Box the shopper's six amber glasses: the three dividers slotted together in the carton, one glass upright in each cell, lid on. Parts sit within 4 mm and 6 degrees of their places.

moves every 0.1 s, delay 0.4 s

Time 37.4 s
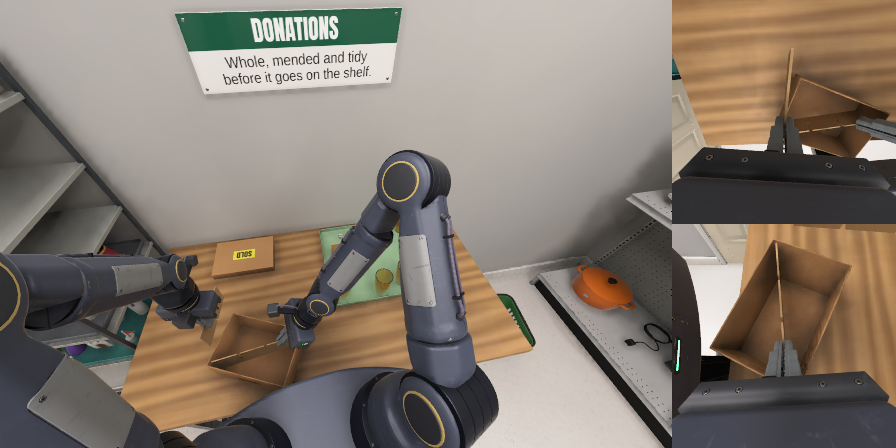C548 R464683304447583483471500596002e531566329 L421660309500600500600500505002e434539263 E485547

R501502499500500500511
hold
hold
hold
hold
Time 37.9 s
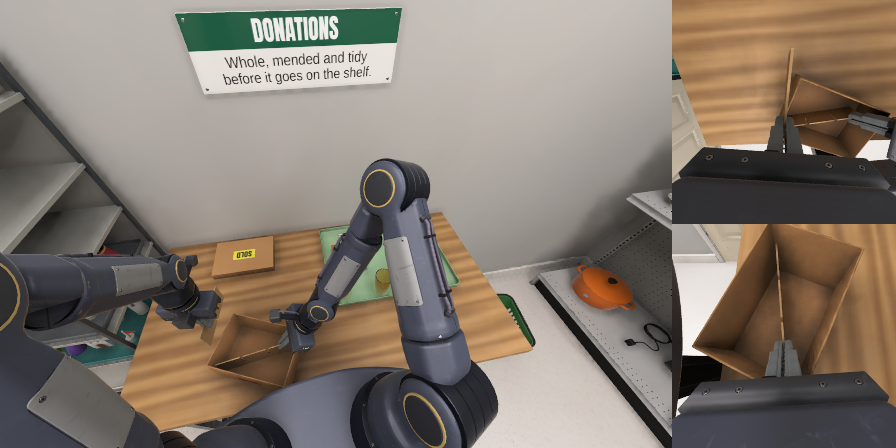C548 R464687304446583484471500596002e527569331 L421660309500600500600500505002e434539263 E485547

R500500499501500497500
R500502499502500494500
R499503499503500491500
R499504499504500489500
R499504499504500488500
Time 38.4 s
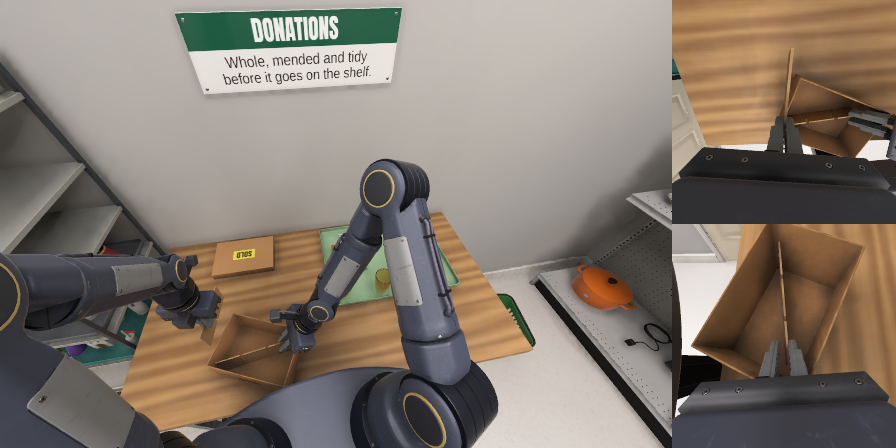C548 R464688304449584484471500596013e525569330 L421660309500600500600500505002e434539263 E485547

R499504499504500488500
R500504499503500489500
R500503499503500491500
R501502500502500494500
R501501499502500495500
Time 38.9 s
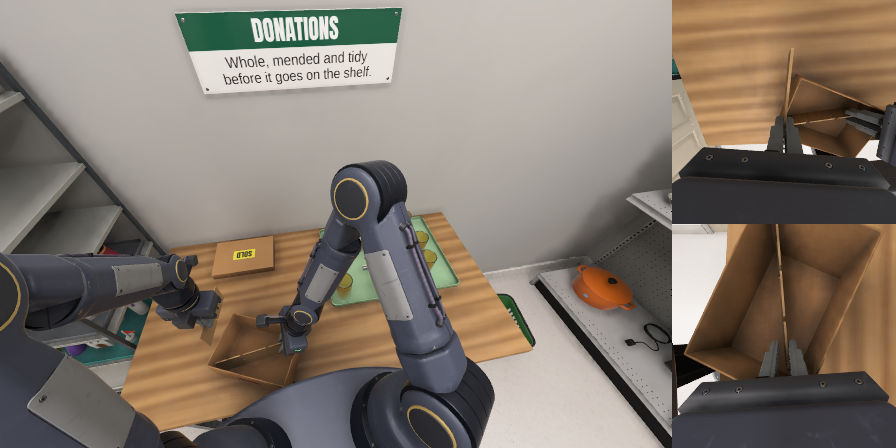C548 R463690304465593489470500596013e512563319 L421660309500600500600500505002e434539263 E485547

hold
hold
hold
R501499500500500500487
hold
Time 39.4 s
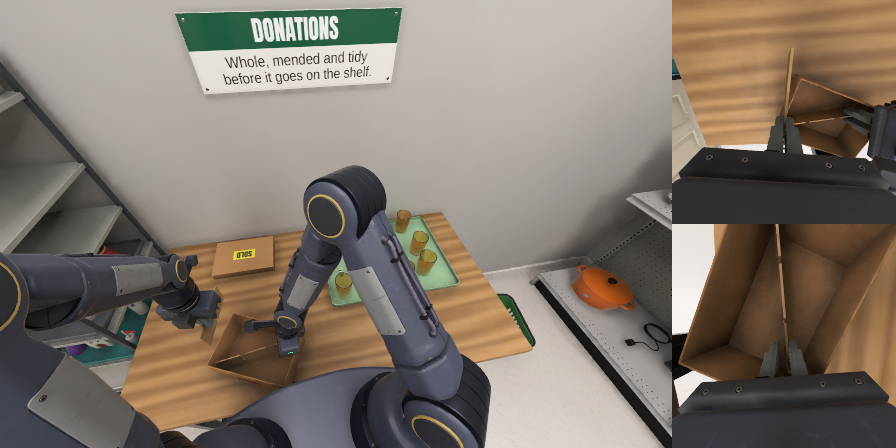C548 R463691304475597492471500596013e505561312 L421660309500600500600500505002e434539263 E485547

hold
hold
R500500499
hold
hold
hold
